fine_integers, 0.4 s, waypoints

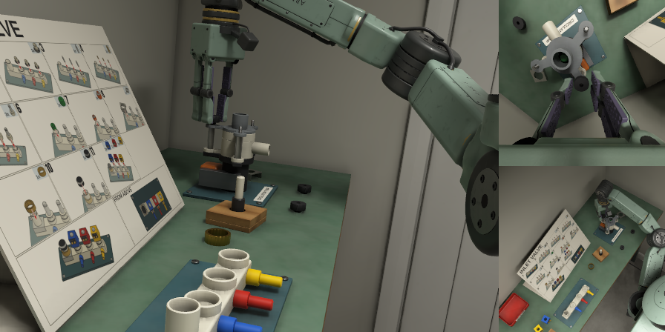R 673 -335 141, 0 0 -100, 54 84 0, 31. Base. Camera 409 593 261, 19 -96 -21, -97 -22 10
67268,-33498,14053,8870,30131,-57,3136,0,0,0

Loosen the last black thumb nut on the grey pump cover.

67289,-33579,14028,21034,23249,27,3139,-11,-7,-1
